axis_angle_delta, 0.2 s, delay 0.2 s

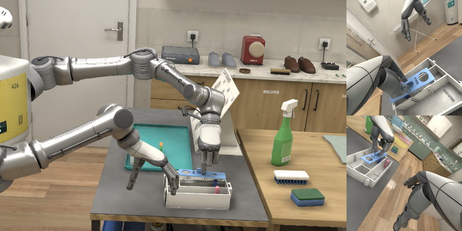R 711 -64 134, 2 1 -100, 93 37 2, 104, tips 9 -10 133, 25 112 135, 7 113 135, -11 113 131. L 784 172 105, 2 -5 -100, -42 90 -5, 0, tips 17 -39 134, 18 -59 135, 7 -48 68, -11 -47 60. Base. Camera 1211 -1120 760, -37 87 -33, 91 41 6

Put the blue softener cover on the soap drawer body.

right position: 0.0 0.0 0.0; thumb: 0.0 0.0 0.0; index: 0.0 0.0 0.0; ring: 0.0 0.0 0.0
left position: 0.4 -0.2 -0.6; rotation: -0.16 -0.36 0.92 1.1; thumb: 0.1 -0.9 -0.3; index: 0.1 0.8 -0.3; middle: 0.0 0.0 0.0; ring: 0.0 0.0 0.0
base: 0.0 0.0 0.0
